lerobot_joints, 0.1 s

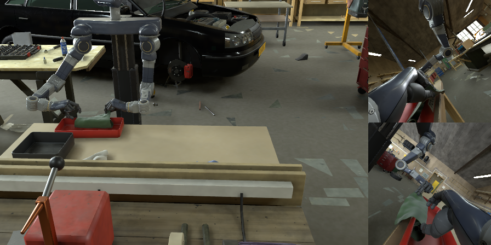R joints 65 41 -70 65 113 -104 -100, 391 -201 903, -12 63 -77, -13 76 64, 45, tips 15 17 124, 24 77 126, 6 77 125, -10 40 66, -21 39 59. L joints 75 -7 -70 88 80 -99 -95, 319 -32 892, -6 -77 -64, 4 64 -77, 0, tips 14 -41 126, 24 -49 125, 6 -48 126, -10 -43 56, -22 -42 51. Torso joints 618. Base. Camera 2271 531 1744, -90 -5 -43, -5 100 -1
{"right_j1.pos": 65.4, "right_j2.pos": 41.0, "right_j3.pos": -69.6, "right_j4.pos": 65.5, "right_j5.pos": 112.6, "right_j6.pos": -104.5, "right_j7.pos": -99.8, "right_grip.pos": 47, "right_thumb_x.pos": 15.0, "right_thumb_y.pos": 16.8, "right_thumb_z.pos": 124.4, "right_index_x.pos": 23.5, "right_index_y.pos": 77.1, "right_index_z.pos": 125.6, "right_middle_x.pos": 6.5, "right_middle_y.pos": 77.0, "right_middle_z.pos": 125.4, "right_ring_x.pos": -10.0, "right_ring_y.pos": 40.0, "right_ring_z.pos": 66.0, "right_little_x.pos": -21.0, "right_little_y.pos": 39.1, "right_little_z.pos": 59.4, "left_j1.pos": 75.3, "left_j2.pos": -7.1, "left_j3.pos": -70.4, "left_j4.pos": 87.9, "left_j5.pos": 79.8, "left_j6.pos": -98.6, "left_j7.pos": -94.9, "left_grip.pos": 0, "left_thumb_x.pos": 14.4, "left_thumb_y.pos": -41.3, "left_thumb_z.pos": 125.8, "left_index_x.pos": 24.0, "left_index_y.pos": -49.0, "left_index_z.pos": 125.3, "left_middle_x.pos": 6.5, "left_middle_y.pos": -48.0, "left_middle_z.pos": 125.6, "left_ring_x.pos": -9.7, "left_ring_y.pos": -43.0, "left_ring_z.pos": 55.9, "left_little_x.pos": -21.9, "left_little_y.pos": -42.2, "left_little_z.pos": 50.9, "t1.pos": 618.2, "forward.pos": 0.0, "left.pos": 0.0, "turn_left.pos": 0.0}

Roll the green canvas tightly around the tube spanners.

{"right_j1.pos": 64.9, "right_j2.pos": 40.8, "right_j3.pos": -69.5, "right_j4.pos": 64.5, "right_j5.pos": 112.3, "right_j6.pos": -104.4, "right_j7.pos": -100.6, "right_grip.pos": 47, "right_thumb_x.pos": 14.8, "right_thumb_y.pos": 16.9, "right_thumb_z.pos": 124.4, "right_index_x.pos": 23.9, "right_index_y.pos": 77.5, "right_index_z.pos": 125.3, "right_middle_x.pos": 6.5, "right_middle_y.pos": 77.0, "right_middle_z.pos": 125.3, "right_ring_x.pos": -10.1, "right_ring_y.pos": 40.1, "right_ring_z.pos": 65.7, "right_little_x.pos": -21.5, "right_little_y.pos": 39.2, "right_little_z.pos": 58.9, "left_j1.pos": 75.3, "left_j2.pos": -7.1, "left_j3.pos": -70.4, "left_j4.pos": 87.8, "left_j5.pos": 79.8, "left_j6.pos": -98.6, "left_j7.pos": -94.9, "left_grip.pos": 0, "left_thumb_x.pos": 18.2, "left_thumb_y.pos": -73.3, "left_thumb_z.pos": 111.8, "left_index_x.pos": 19.1, "left_index_y.pos": -34.3, "left_index_z.pos": 119.4, "left_middle_x.pos": 4.4, "left_middle_y.pos": -35.1, "left_middle_z.pos": 117.9, "left_ring_x.pos": -9.8, "left_ring_y.pos": -43.2, "left_ring_z.pos": 55.7, "left_little_x.pos": -21.6, "left_little_y.pos": -42.2, "left_little_z.pos": 51.0, "t1.pos": 618.2, "forward.pos": 0.0, "left.pos": 0.0, "turn_left.pos": 0.0}
